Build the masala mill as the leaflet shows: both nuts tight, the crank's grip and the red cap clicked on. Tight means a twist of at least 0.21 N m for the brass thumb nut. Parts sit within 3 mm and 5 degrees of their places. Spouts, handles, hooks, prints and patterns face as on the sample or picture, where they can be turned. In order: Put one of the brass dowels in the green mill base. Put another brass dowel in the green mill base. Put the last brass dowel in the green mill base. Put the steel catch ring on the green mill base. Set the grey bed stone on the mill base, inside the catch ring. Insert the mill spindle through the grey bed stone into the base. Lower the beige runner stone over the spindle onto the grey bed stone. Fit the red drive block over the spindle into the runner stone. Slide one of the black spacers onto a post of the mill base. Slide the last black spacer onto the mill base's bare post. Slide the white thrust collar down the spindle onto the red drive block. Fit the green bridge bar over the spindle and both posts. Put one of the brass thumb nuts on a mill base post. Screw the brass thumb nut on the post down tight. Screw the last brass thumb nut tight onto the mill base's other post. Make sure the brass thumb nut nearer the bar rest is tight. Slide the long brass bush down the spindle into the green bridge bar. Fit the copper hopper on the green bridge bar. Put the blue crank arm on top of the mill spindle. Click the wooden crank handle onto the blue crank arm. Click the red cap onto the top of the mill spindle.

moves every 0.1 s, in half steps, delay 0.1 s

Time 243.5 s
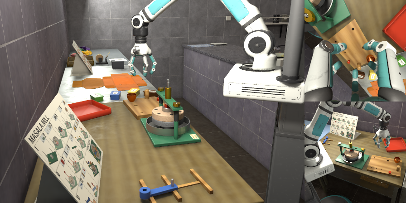C517 R481575621501600500464500593079t500453647i545485646m528539647r472539647l455485647e559463578

R463548582
R465554581
R465560578
R468566573
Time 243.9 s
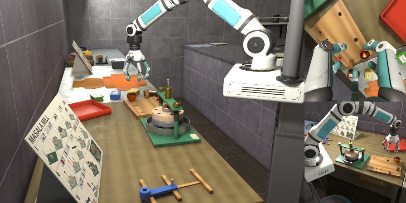C517 R473587639501600500464500593079t500453647i545485646m528539647r472539647l455485647e549478590

R473570562
R478572550
R485562532
R492546516
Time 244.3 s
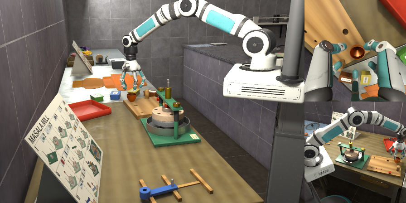C517 R468603650501600500464500593079t500453647i545485646m528539647r472539647l455485647e543495597

R499528506
R501514502
R502506499
hold
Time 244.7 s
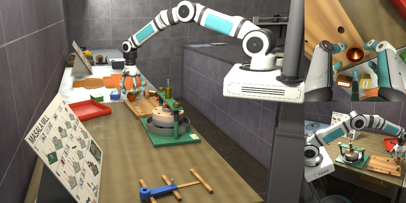C517 R467607651500600500464500593079t500453647i545485646m528539647r472539647l455485647e542498598

hold
hold
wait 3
R503496498
hold
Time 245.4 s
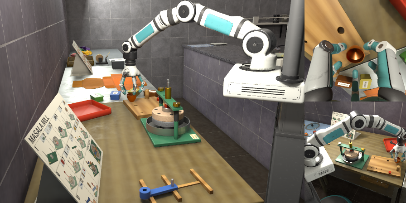C517 R467607651500600500464500593079t500453647i545485646m528539647r472539647l455485647e542498598

R502498499
hold
hold
R502506499498500501500t500504500i497501500m498497500r502497500l503501500
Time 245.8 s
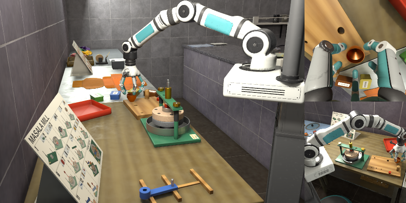C517 R467607651500600501464500593079t500453647i545485646m528539647r472539647l455485647e542498598

R500514497t500505500i496502500m497496500r503496500l505501500
R502520499t500506500i496502500m497496500r503496500
R502522499t500506500i496501500m497496500r503496500l505502500
R502518499t500506500i495501500m497496500r503495500l505502500
